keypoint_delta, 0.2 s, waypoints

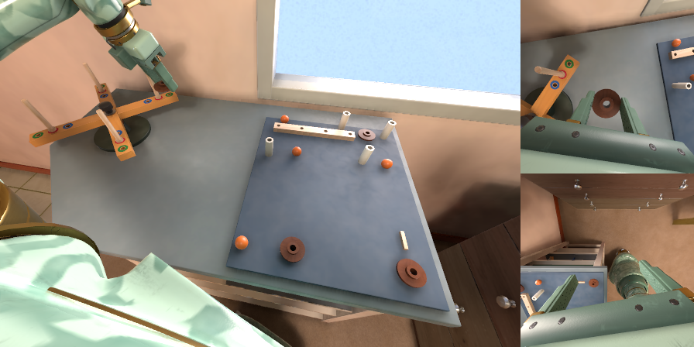R 455 176 -11, 0 100 0, 5 0 -100, 110. L -233 256 482, 20 94 28, 82 -1 -57, 45. Base. Head 30 52. Camera 433, 0 79 62, 100 0 0

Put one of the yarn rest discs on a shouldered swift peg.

R500500500 L462488532487501518495501495 B500500500
